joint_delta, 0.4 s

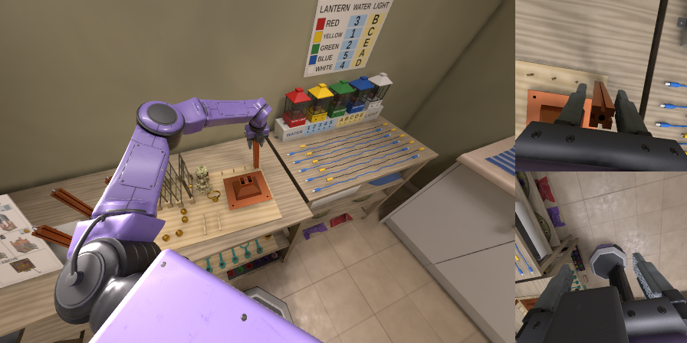R joints 167 17 -22 85 16 -91 48, 461 -480 400, 0 0 -100, -71 -71 0, 94. L joints 107 32 52 65 79 78 50, 666 313 160, 19 17 -97, 68 -73 0, 45. Torso joints 842. Base. Head 26 50. Camera 120 34 694, 58 28 -77, 44 -90 0

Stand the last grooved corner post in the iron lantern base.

L492500501499499491506500 B500500500
